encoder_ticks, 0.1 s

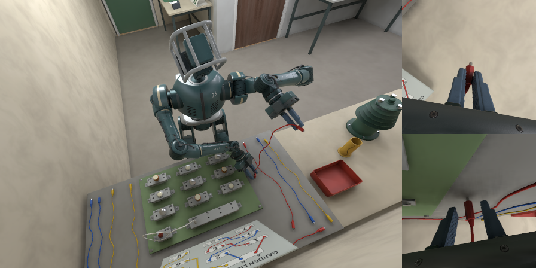R joints 80 -9 -111 86 26 -57 78, 449 218 29, 62 46 -64, -68 72 -14, 36. L joints 133 63 -91 127 57 -98 15, 461 316 460, 86 37 -34, 7 57 82, 12. Torso joints 370. Base. Camera 825 -59 1005, -60 2 -80, 16 98 -9
2955,1940,787,3030,2342,1402,2938,36,3558,2769,1008,3490,2696,935,2215,12,370,0,0,2048

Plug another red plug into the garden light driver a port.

2953,1936,787,3019,2344,1408,2934,36,3558,2769,1008,3490,2695,935,2215,0,370,0,0,2048
